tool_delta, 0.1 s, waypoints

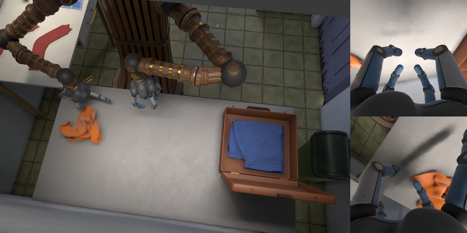R -559 1438 626, 0 100 1, -13 1 -99, 48, tips 0 -35 178, 145 0 158, 0 33 177, -145 0 158. L -162 1270 537, 12 97 -22, 81 3 58, 54, tips 0 37 179, 37 0 179, 0 -37 179, -37 0 179. Base. Camera 1477, -2 94 34, 100 2 0

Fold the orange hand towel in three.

R501511496499500501492t500505498i497500503m500493497r502500502 L500500500500499500501t500500500i500500500m500500500r500500500 B500500500
